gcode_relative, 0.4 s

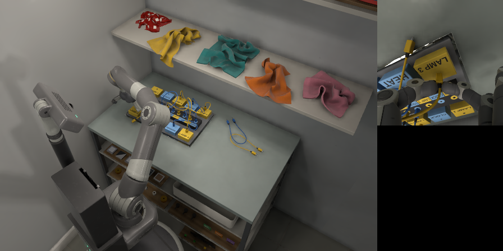R 479 484 62, 30 0 -95, 22 97 8, 6, tips 0 -17 157, 30 111 168, 0 12 158, -30 103 172. Base. Camera -233 -691 1381, 46 48 -74, 73 -69 0

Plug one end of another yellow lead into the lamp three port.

G91 G1 X-1.4 Y-0.3 Z4.1 A0.0 B0.0 C0.0 S0.0
M100 (thumb) 0.0 2.7 -1.2
M100 (index) 0.0 -0.9 0.9
M100 (middle) 0.0 -1.8 -1.6
M100 (ring) 0.0 -2.5 0.8
